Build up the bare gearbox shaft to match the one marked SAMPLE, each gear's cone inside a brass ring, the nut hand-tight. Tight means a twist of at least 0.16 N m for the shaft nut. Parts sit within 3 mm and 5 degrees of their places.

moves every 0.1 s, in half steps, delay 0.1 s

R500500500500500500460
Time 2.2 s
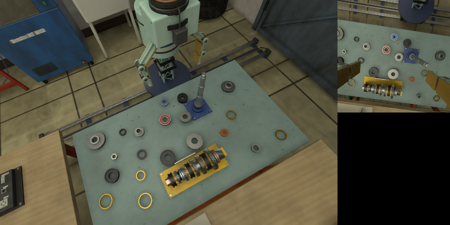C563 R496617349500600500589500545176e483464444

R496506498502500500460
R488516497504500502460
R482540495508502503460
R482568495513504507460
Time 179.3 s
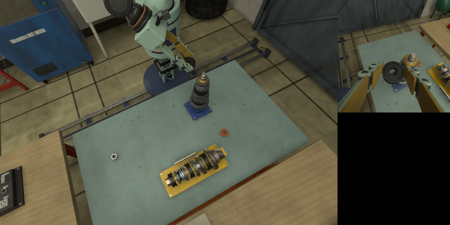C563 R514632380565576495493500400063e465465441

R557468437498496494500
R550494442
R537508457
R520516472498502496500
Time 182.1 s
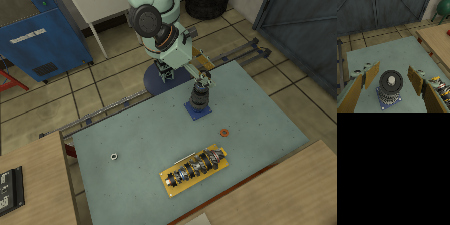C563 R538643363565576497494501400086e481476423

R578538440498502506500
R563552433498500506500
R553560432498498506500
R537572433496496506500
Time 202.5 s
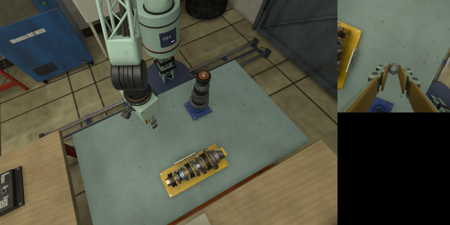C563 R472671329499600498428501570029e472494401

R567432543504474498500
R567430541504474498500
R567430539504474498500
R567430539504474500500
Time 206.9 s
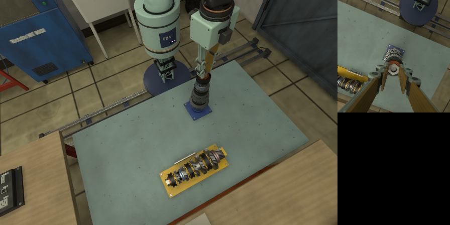C563 R527636366500600500589500546029e499467443

R500502500500578500500
R500502500500578500500
R500502500500578500500
R500502500500578500500
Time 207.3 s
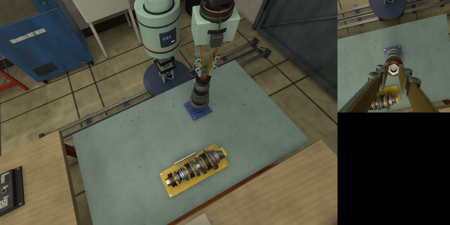C563 R527636366500600500600500495029e499467443

R500502500500580500500
R500502500500580500500
R500502500500578500500
R500502500500578500500
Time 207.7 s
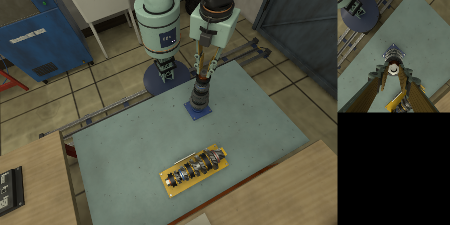C563 R527636366500600500574500433029e499467443

R500502500500578500500
R500502500500578500500
R500502500500578500500
R500502500500578500500
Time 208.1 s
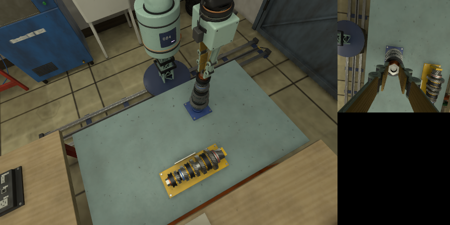C563 R527636366500600500522500403029e499467443

R500502500500578500500
R500502500500580500500
R500502500500580500500
R500502500500578500500
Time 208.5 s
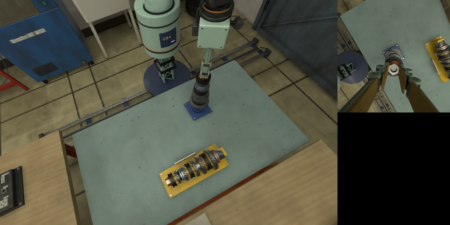C563 R527636366500600500462500408029e499467443

R500502500500578500500
R500502500500578500500
R500502500500568500500
R500502500500552500500
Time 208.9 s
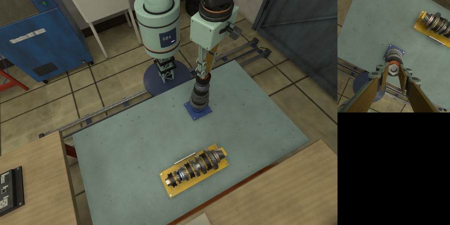C563 R527636366500600500422500437029e499467443

R500502500500532500500
hold
R500502500500502500500
hold
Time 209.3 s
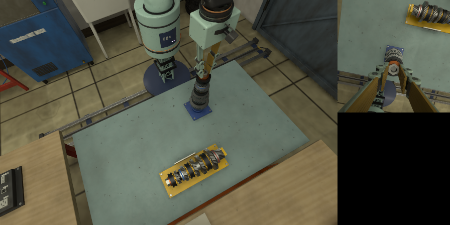C563 R527636366500600500414500449029e499466443

R500502500500498500513
hold
hold
hold
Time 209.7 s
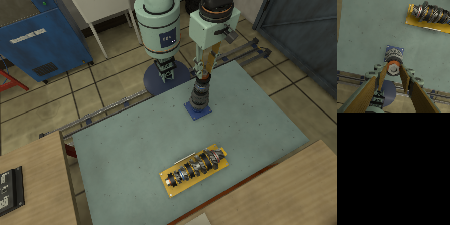C563 R527636366500600500414500449042e499467443

hold
R500500500500478500500
R500500500500446500500
R500500500500424500500
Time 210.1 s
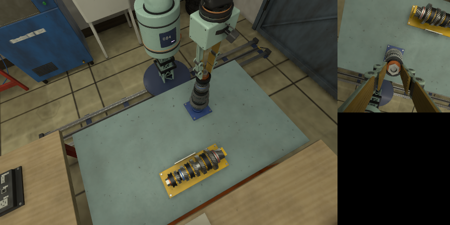C563 R527636366500600500431500428042e499467443

R500500500500418500500
R500500500500420500500
R500500500500420500500
R500500500500420500500
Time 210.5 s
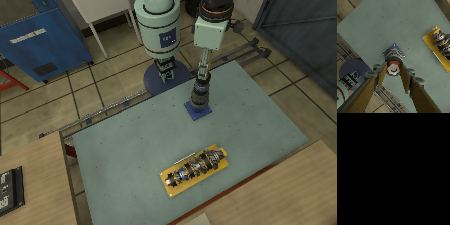C563 R527636366500600500479500402042e499467443

R500500500500420500500
R500500500500420500500
R500500500500418500500
R500500500500420500500
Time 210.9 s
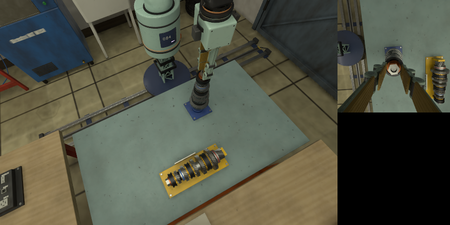C563 R527636366500600500548500412042e499467443

R500500500500420500500
R500500500500420500500
R500500500500420500500
R500500500500420500500
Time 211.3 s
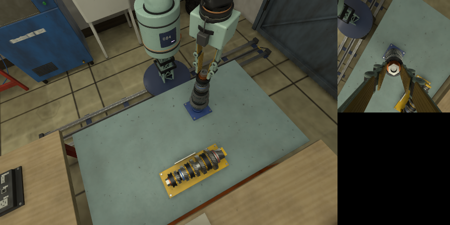C563 R527636366500600500590500457042e499467443

R500500500500420500500
R500500500500420500500
R500500500500420500500
R500500500500420500500
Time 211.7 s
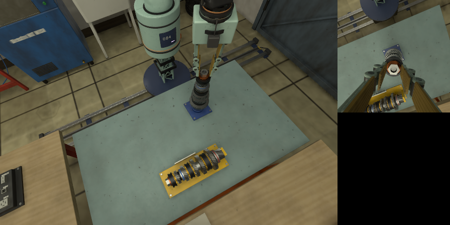C563 R527636366500600500600500510042e499467443

R500500500500420500500
R500500500500420500500
R500500500500420500500
R500500500500420500500
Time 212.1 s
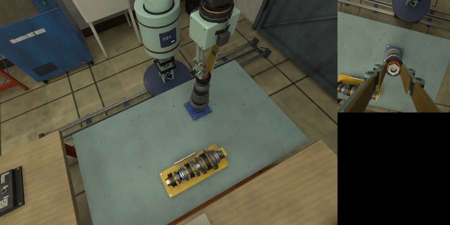C563 R527636366500600500570500572042e499467443

R500500500500420500500
R500500500500420500500
R500500500500420500500
R500500500500420500500
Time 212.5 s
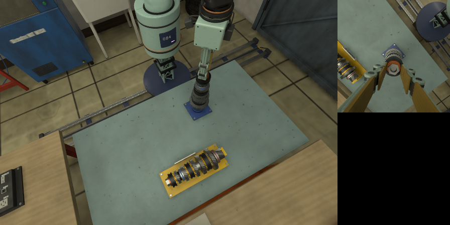C563 R527636366500600500515500599042e499467443

R500500500500420500500
R500500500500420500500
R500500500500420500500
R500500500500420500500
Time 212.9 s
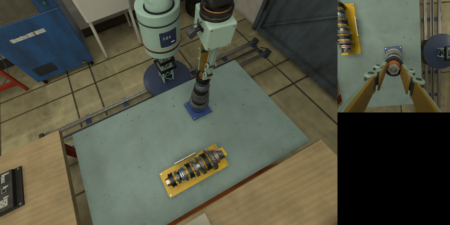C563 R527636366500600500454500589042e499467443

R500500500500420500500
R500500500500422500500
R500500500500438500500
R500500500500458500500
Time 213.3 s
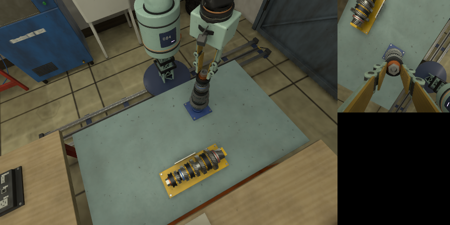C563 R527636366500600500418500557042e499467443

R500500500500478500500
hold
hold
R500500500500502500476
hold
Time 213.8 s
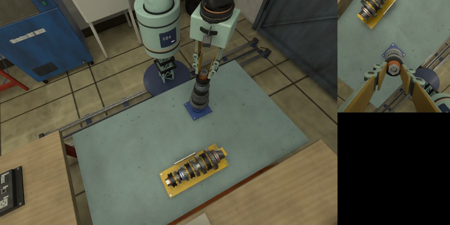C563 R527636366500600500413500549042e499467443

hold
hold
hold
hold
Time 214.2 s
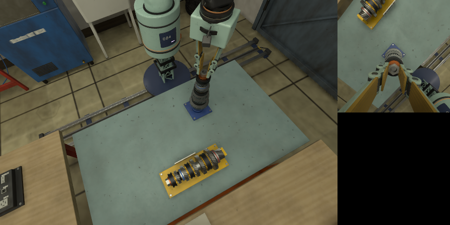C563 R527636366500600500413500549029e499467443

R500500500500508500500
R500500500500538500500
R500500500500568500500
R500500500500580500500
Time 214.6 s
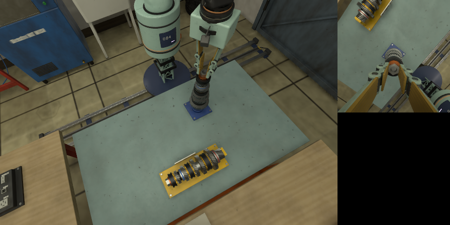C563 R527636366500600500424500565029e499467443

R500500500500580500500
R500500500500580500500
R500500500500580500500
R500500500500580500500
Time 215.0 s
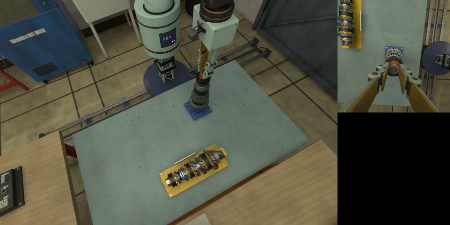C563 R527636366500600500477500597029e499467443

R500500500500580500500
R500500500500580500500
R500500500500580500500
R500500500500580500500
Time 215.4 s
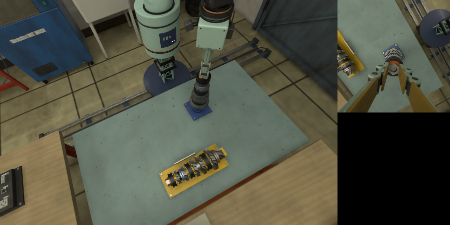C563 R527636366500600500545500589029e499467443

R500500500500580500500
R500500500500582500500
R500500500500582500500
R500500500500580500500
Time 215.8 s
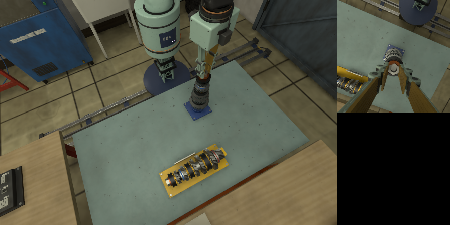C563 R527636366500600500585500552029e499467443

R500500500500580500500
R500500500500580500500
R500500500500580500500
R500500500500580500500
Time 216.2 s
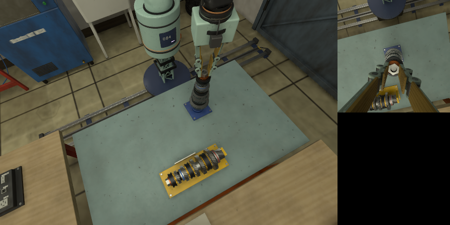C563 R527636366500600500600500493029e499467443

R500500500500580500500
R500500500500580500500
R500500500500580500500
R500500500500580500500
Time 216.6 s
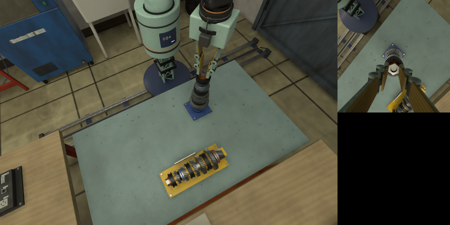C563 R527636366500600500572500431029e499467443

R500500500500580500500
R500500500500580500500
R500500500500580500500
R500500500500582500500
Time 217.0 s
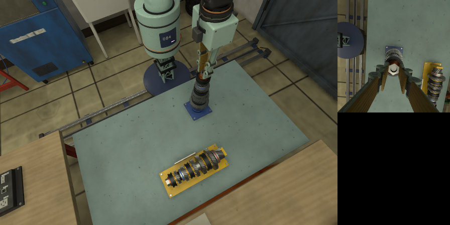C563 R527636366500600500525500403029e499467443

R500500500500582500500
R500500500500580500500
R500500500500580500500
R500500500500580500500
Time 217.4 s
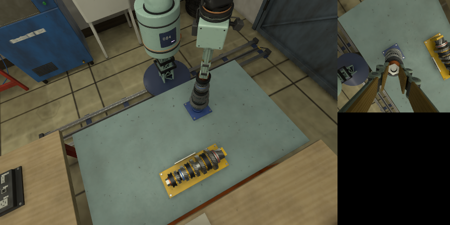C563 R527636366500600500457500410029e499467443

R500500500500580500500
R500500500500570500500
R500500500500552500500
R500500500500532500500
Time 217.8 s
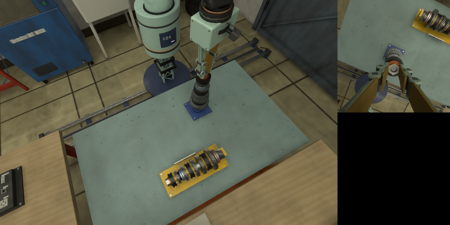C563 R527636366500600500420500440029e499467443

hold
R500500500500502500500
hold
R500500500500500500513
